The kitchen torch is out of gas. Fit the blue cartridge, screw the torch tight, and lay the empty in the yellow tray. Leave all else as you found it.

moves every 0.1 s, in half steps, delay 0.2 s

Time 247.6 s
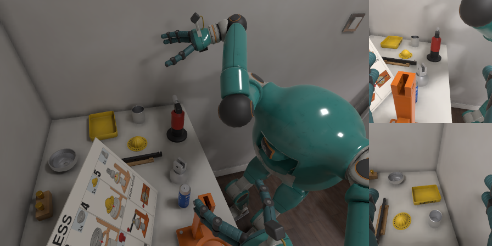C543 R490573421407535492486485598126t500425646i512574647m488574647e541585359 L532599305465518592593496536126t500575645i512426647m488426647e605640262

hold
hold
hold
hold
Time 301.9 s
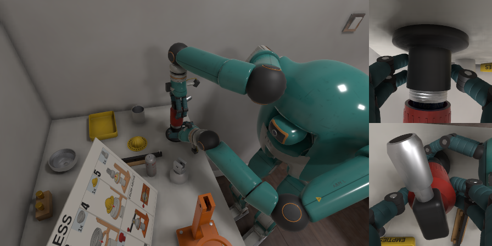C543 R500631409500600500539501408044t500470645i512530646m488531646e554564358 L502653409454550573415500447046t500531645i512468646m488468646e578629310

R500510500500524500500
R500506500501568498500
R500506500501600498500e497514497
R499506502500610500500
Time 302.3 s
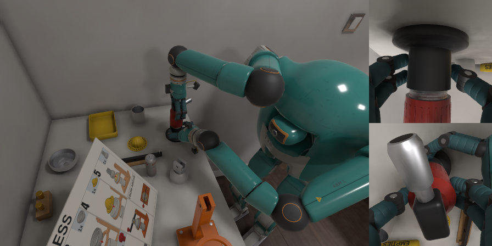C543 R500632409500600501518501402044t500470645i512530646m488531646e553566357 L502653409454550573415500447046t500531645i512468646m488468646e578629310

R499504502500612500500
R497504501501612498500e494516498
R497506501501612498500
R497506503500614500500
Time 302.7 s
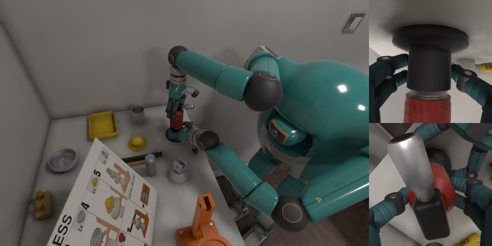C543 R500633409500600500442500419044t500470645i512530646m488531646e553569357 L502653409454550573415500447046t500531645i512468646m488468646e578629310

R497504503502614501500e499514497
R497504503503612499500
R497504503501612498500
R499502504500612500500e496512499 L500500500
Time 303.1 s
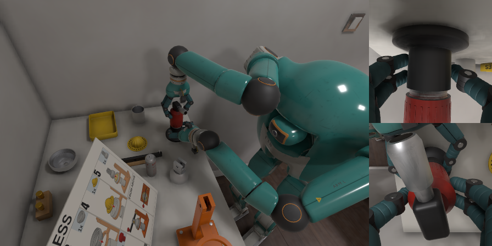C543 R500633409500600500401500487044t500470645i512530646m488531646e552572356 L502653409454550573415500447046t500531645i512468646m488468646e578629310

R499502504502612501500
R499502504503614499500
R499500504501612498500e496508501
R499500504500612500500 L498498499
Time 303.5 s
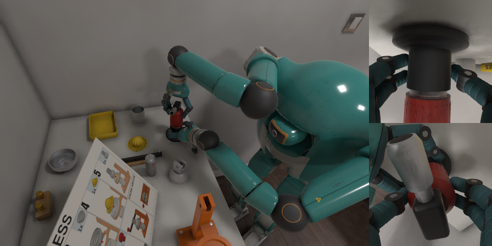C543 R500633409500600500422500563044t500470645i512530646m488531646e552575356 L502653409454550573415500447046t500531645i512468646m488468646e578629310

R499500504502612501500
R501498503503612499500e501510498
R501498503503612499500
R501498503502612501500
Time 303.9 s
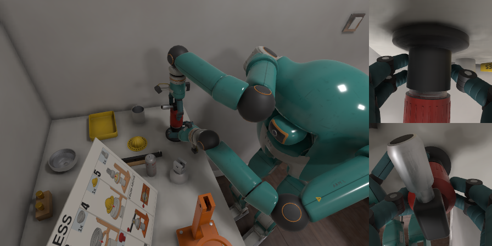C543 R500633409500600499492501600044t500470645i512530646m488531646e551577356 L502653409454550573415500447046t500531645i512468646m488468647e578629310

R501496503502612501500e497510501 L501496498
R502496501501612498500
R502494501501612498500e498506499
R502494501503612499500 L498496499
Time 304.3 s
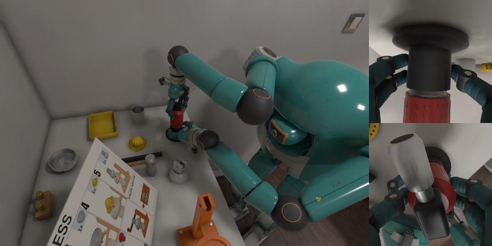C543 R500633409500600499567501574044t500470645i512530646m488531646e551579356 L502653409454551573415500447046t500531645i512468646m488468647e578629310

R502496501503612499500e500508500
R502496501501612498500
R502496501501610498500 L500498500t500487497i500511498m500512498
R502496501501612498500e501508498 Lt500499500i500501500m500500501
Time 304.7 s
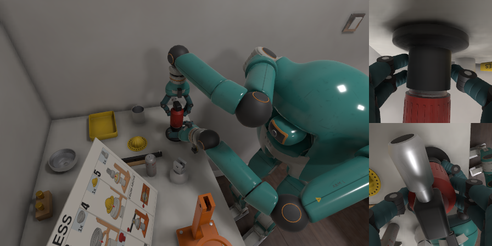C543 R500632409499600500600501502044t500470645i512530646m488531646e551581356 L502653409454550573415500447046t500531645i512468646m488468646e578629310

R502494501501586498500 L500498500t500501500i500499500m500499500
R500494500500542500500 Lt500503500i500498500m500498500
R500496500500512500500 Lt500503500i500497500m500497500
Lt500506500i500495500m500495500
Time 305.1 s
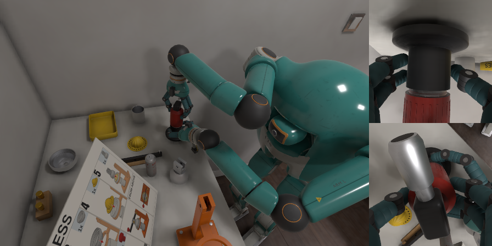C543 R500632410499600500584501446044t500470645i512530646m488531646e551583356 L502652409454550573415500447050t500533645i512466646m488466647e578629310

hold
Li500497500m500498499
Li500500501
Li500501500
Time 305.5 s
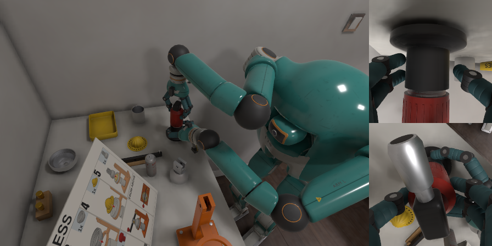C543 R500632410500600500584501445044t500470645i512530646m488531646e551583356 L502652409454550573415500447060t500538645i512461646m488461647e578629310

R501496498500498500500 Lt500502500i500499500m500498500
R500496500500468500500 Lt500504500i500498499m500497500
R500496500500424500500e503488499 Li500497500
R500496500500398500500
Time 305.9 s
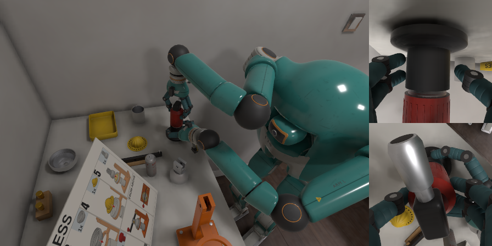C543 R500632409500600500588500453044t500470645i512530646m488531646e551583356 L502652409454550573415500447062t500540645i512461647m488461646e578629310

R502496501500390500500
R502496501500390500500e502486501
R500496500498390499500
R500496500498390499500
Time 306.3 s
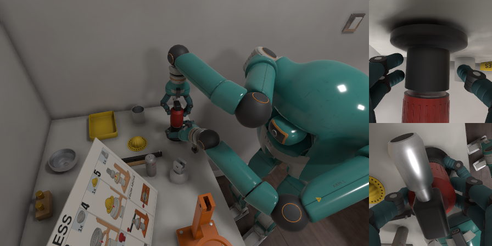C543 R500632410500600500596500528044t500470645i512530646m488531646e551581356 L502652409454550573415500447066t500542645i512459647m488459646e578629310

R500496500499390502500e502486501
R501496498499390502500
R503496499500390500500
R502496501500390500500e501484503
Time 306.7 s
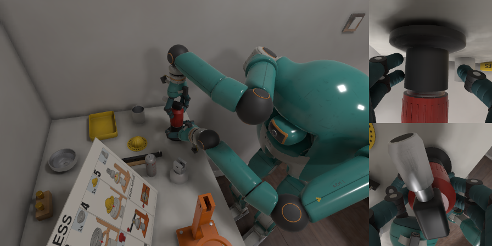C543 R500632409500600500546500589044t500470645i512530646m488531646e551578356 L502652409454550573415500447066t500542645i512459647m488459646e578629310

R500496500499390502500
R500496500497390501500
R500496500500390500500e501482503
R500496500500390500500
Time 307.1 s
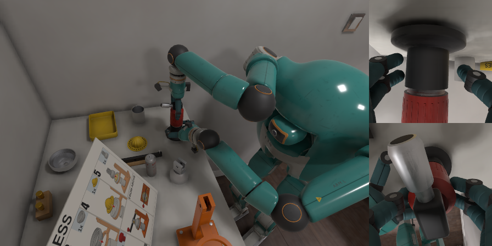C543 R500632409500600500467500594044t500470645i512530646m488531646e552576356 L502652409454550573415500447066t500542645i512459647m488459646e578629310

R500496500500388500500
R500496500499390502500
R500496500497390501500e501480503
R502496501498390499500
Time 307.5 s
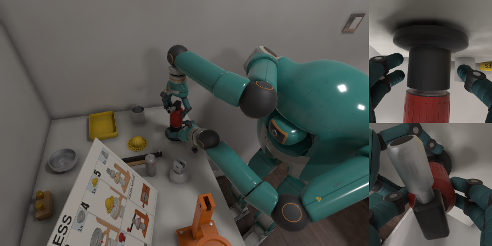C543 R500632409500600500409500541044t500470645i512530646m488531646e552573356 L502652409454550573415500447066t500542645i512459647m488459646e578629310

R502496501500390500500
R500496500499390502500e506482500
R501496498500390500500 Lt500498500i500502500m500502500
R500494500500390500500 Lt500490500i500510500m500510500
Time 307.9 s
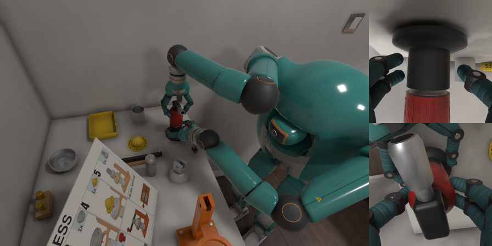C543 R500632410500600500407500463044t500470645i512530646m488531646e552570357 L502652409454550573415500447066t500542645i512459647m488459646e578629310

R500496500500390500500 Lt500495500i500504500m500504500
R500496500497388501500e502474505 Lt500499500i500501500m500501500
R502496501497390501500 Lt500496500i500505500m500505500
R502496501500390500500 Lm500505500
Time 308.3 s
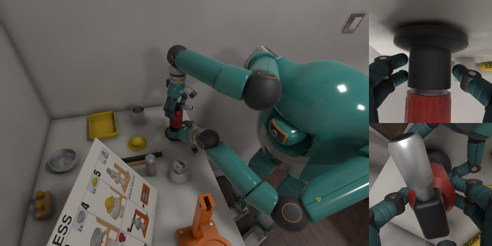C543 R500632409500600500463500407044t500470645i512530646m488531646e553566357 L502652409454550573415500447055t500536645i512464647m488464646e578629310

R500496500500392500500 Li500505500
R500496500500422500500 Li500501500m500501500
Lt500487497i500510498m500509498
R502496501500524500500e503498499 Lt500477493i500519495m500518496
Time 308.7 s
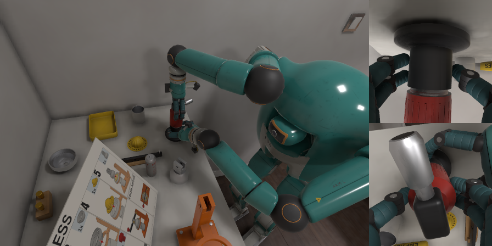C543 R500632409500600500534500406044t500470645i512530646m488531646e553563358 L502652409454550573415500447050t500534645i512467647m488467647e578629310

R501496498500576500500 Lt500473491i500523494m500522494
R500496500502604501500 Lt500476492i500520494m500520495
R500496500503610499500e499516496 Lt500476493i500520495
R500496500500612500500 Lt500478494i500518496m500517496
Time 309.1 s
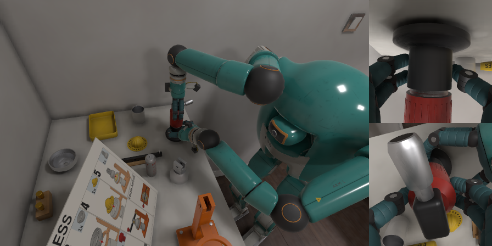C543 R500632409500600500492500400044t500470645i512530646m488531646e553565358 L502652409454550573415500447046t500532645i512469646m488469646e578629310

R499496502500612500500 Lt500479494i500517496m500516496
R502498501501612498500e499514496 Lt500480495m500515497
R500496500503612499500 Li500516497
R500496500503612499500 Lt500481495
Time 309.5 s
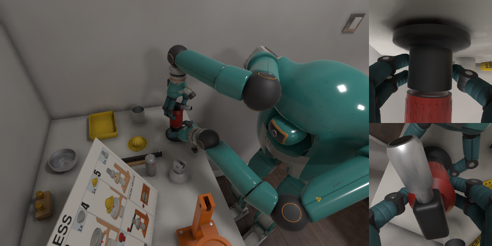C543 R500632409500600500422500438044t500470645i512530646m488531646e552569357 L502652409454550573415500447046t500532645i512469646m488469646e578629310

R500498500500610500500e499512497 Li500515497m500514497
R500496500500610500500 Lt500482495
R500496500500612500500
R500496500503612499500e498510499 Li500514497
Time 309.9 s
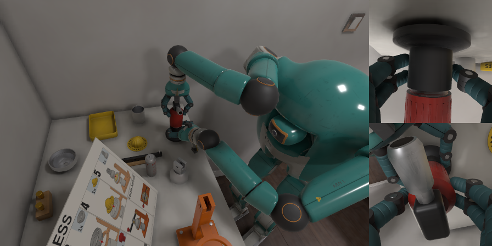C543 R500632409500600500401500514044t500470645i512530646m488531646e552572356 L502652409454550573415500447046t500532645i512469646m488469646e578629310

R501496503503612499500
R501496503502612501500
R501496503502612501500e501510498
R500496500502610501500
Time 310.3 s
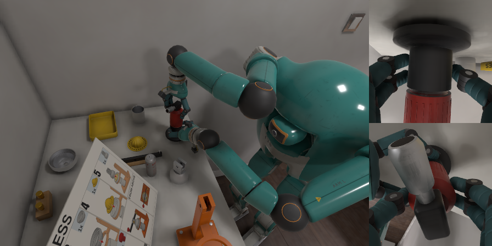C543 R500632409501600499443501582044t500470645i512530646m488531646e551575356 L502652409454550573415500447046t500532645i512469646m488469647e578629310

R500496500502610501500
R501496503502612501500e501510498
R501496503503612499500
R502496501503612499500e500508500
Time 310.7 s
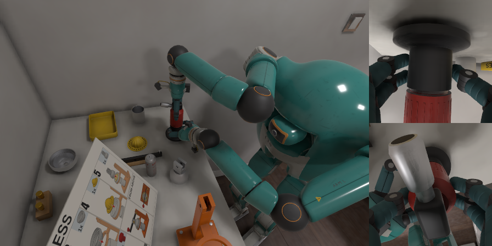C543 R500632409500600499521501598044t500470645i512530646m488531646e551578356 L502652409454550574415500447046t500532645i512468646m488469647e578629310

R502496501503612499500 Lt500483496m500514497
R502496501503612499500e500508500
R502498501501612498500
R502496501500612500500
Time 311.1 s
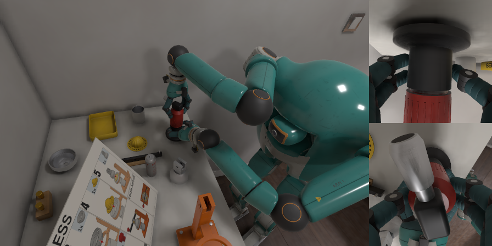C543 R500633409500600500585500552044t500470645i512530646m488531646e551580356 L502652409454550573415500447046t500532645i512468646m488469647e578629310

R502496501501612498500e501506498 Lt500485496i500513497m500512497
R502496501501612498500 Lt500493499i500506499m500506499
R502496501501610498500 Lt500501500i500499500m500499500
R502496501501580498500e501504498 Lt500502500i500498500m500498500
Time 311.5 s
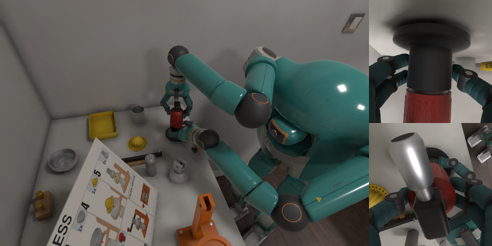C543 R500633409499600500596501473044t500470645i512530646m488531646e551582356 L502652409454550573415500447047t500532645i512468646m488468646e578629310

R500496500500536500500 Lt500503500i500497500m500497500
R500496500500508500500 Lt500504500i500497500m500497500
Lt500505500i500495500m500496500
Li500497500
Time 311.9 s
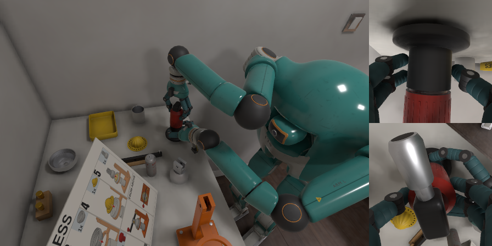C543 R500633410499600500580500441044t500470645i512530646m488531646e551583356 L502652409454550573415500447053t500535645i512465647m488465647e578629310

hold
hold
hold
R500494500500454500500 Lt500503500i500497500m500496500
